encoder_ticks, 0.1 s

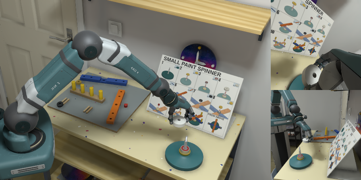R joints -5 40 96 7 1, 690 71 162, -1 1 -100, 100 8 -1, 54, tips 14 11 124, 21 80 125, 4 80 125. Torso joints 741. Camera 171 -995 1135, 23 78 -57, 96 -27 2
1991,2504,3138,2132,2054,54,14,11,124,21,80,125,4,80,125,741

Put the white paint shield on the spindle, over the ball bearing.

2044,2518,3127,2130,2053,39,15,25,122,21,71,124,4,74,124,741
